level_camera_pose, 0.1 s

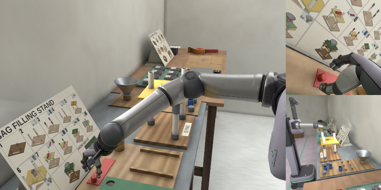R -176 571 739, 0 100 0, -75 -1 67, 44, tips 13 11 104, 20 67 105, 5 67 105, -8 34 56. Base. Camera 617, 0 37 93, 100 1 0
R456643435500600500425499567044t500500500i500500500m500500500r500500500 B500500500

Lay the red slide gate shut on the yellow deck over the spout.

R456644435500600500426500567042t500503500i500498500m500498500
